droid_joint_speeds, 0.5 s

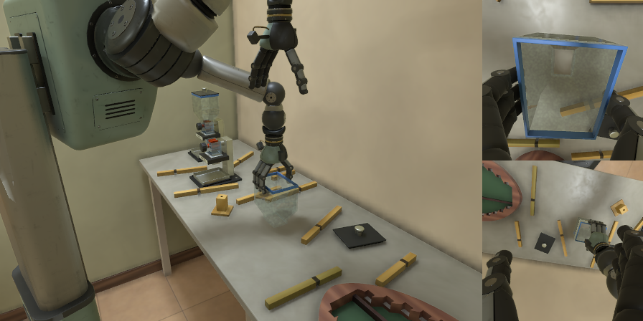R joints 143 33 -124 118 -69 37 79, 453 -175 1301, 0 0 -100, 0 100 0, 126, tips 0 -75 145, 23 74 147, 0 74 147, -23 74 147. L joints 79 -9 -113 46 -67 6 -49, 586 -46 932, 1 -1 -100, 95 -30 1, 96, tips 0 60 145, 23 -54 147, 0 -54 147, -23 -53 146. Torso joints 909. Base. Camera -201 -725 1441, 63 68 -38, 72 -69 -4

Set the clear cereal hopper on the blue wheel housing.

[0.00, 0.00, 0.00, 0.00, 0.00, 0.00, 0.00, 0.00, 0.000, 0.000, 0.000, 0.000, 0.000, 0.000, 0.000, 0.000, 0.000, 0.000, 0.000, 0.000, 0.30, 0.30, 0.13, 0.56, -0.15, -0.02, 0.20, 0.36, 0.000, -0.009, 0.000, 0.000, 0.006, 0.000, 0.000, 0.005, 0.000, 0.000, 0.008, 0.000, 0.001, 0.000, 0.000, 0.000]
